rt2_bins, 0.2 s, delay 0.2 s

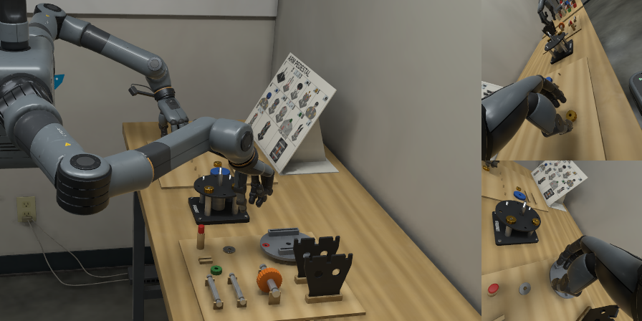R 565 -234 995, 0 0 -100, 75 66 0, 30, tips 17 24 124, 26 69 125, 6 70 125, -13 40 67. L 464 345 912, 2 -4 -100, -45 89 -5, 38, tips 17 -20 124, 26 -74 125, 6 -74 125, -13 -40 67. Base. Camera 171 -1664 1723, 23 89 -39, 97 -22 6

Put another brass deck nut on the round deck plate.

0 128 128 128 128 128 128 176 128 128 128 128 128 128 128 128 128 128 128 128 128 128 128 128 128 128 155 128 128 128 128 128 128 128 128 128 128 128 128 128 128 128
